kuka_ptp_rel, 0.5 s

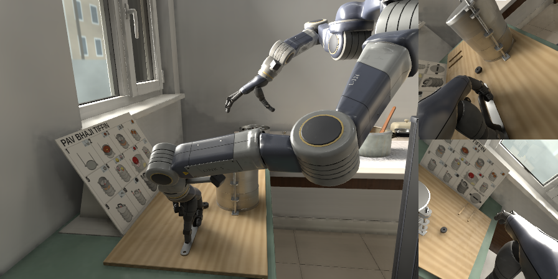R joints 76 101 -101 131 55 -56 69, 402 -236 249, 0 0 -100, 100 1 0, 96, tips 15 -34 108, 21 128 109, 4 128 110, -12 129 106, -30 123 86. L joints 38 54 -76 49 92 -74 -91, 529 191 33, 0 0 -100, 2 100 0, 67, tips 15 1 125, 24 -74 125, 6 -90 125, -10 -40 66, -21 -39 60. Torso joints 635. Base. Camera 354 830 429, 18 -95 -25, -98 -18 -5

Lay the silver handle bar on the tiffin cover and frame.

L: GRIP(65.1)
L: SET_thumb({thumb_x -0.1, thumb_y 0.9, thumb_z 0.0})
L: SET_index({index_x 0.0, index_y 7.9, index_z 0.0})
